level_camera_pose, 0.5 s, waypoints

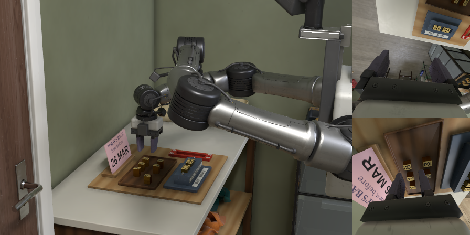R -88 728 1818, 1 100 -1, 96 -1 -29, 34. L 43 517 1574, 0 100 0, 27 0 96, 94. Camera 815, 0 32 95, 100 -1 0
R478682704501600499596499471034 L511629644500600500527500596094

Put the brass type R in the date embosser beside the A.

R476688705500600500595500470034
